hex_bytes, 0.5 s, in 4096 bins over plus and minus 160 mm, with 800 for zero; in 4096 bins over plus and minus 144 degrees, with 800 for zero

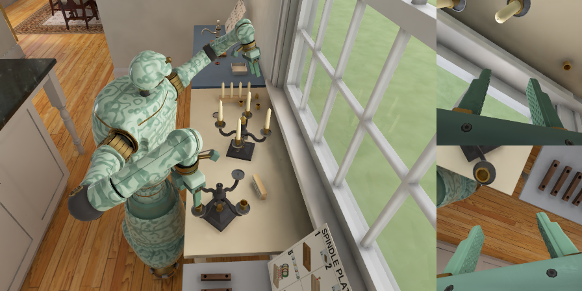R -86 685 526, 0 100 0, 62 0 -78, 69. L 182 660 1244, 31 95 -11, -31 21 93, 47. Base. Camera 1023, 0 68 74, 100 0 0

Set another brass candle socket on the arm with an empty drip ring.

800800800800800800607558C468BC8058135DE936800800800
